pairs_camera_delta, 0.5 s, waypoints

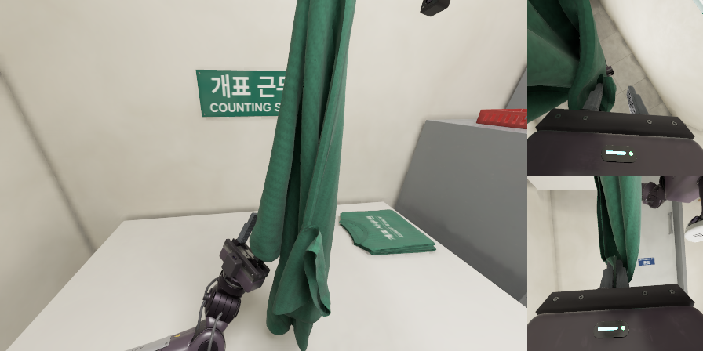R 76 -240 214, -87 49 -3, 25 40 -88, 4. L -4 108 392, 43 -89 -12, -67 -41 62, 44. Base. Head 3 24. Camera 651, 0 -91 -41

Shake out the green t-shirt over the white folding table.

R: position x=+0 y=+0 z=+0 rotation rx=+0.0 ry=+0.3 rz=+0.3 grip=+2 | L: position x=+1 y=-3 z=-1 rotation rx=+0.1 ry=-0.5 rz=-0.1 | head pan=-0.1 tilt=+0.1
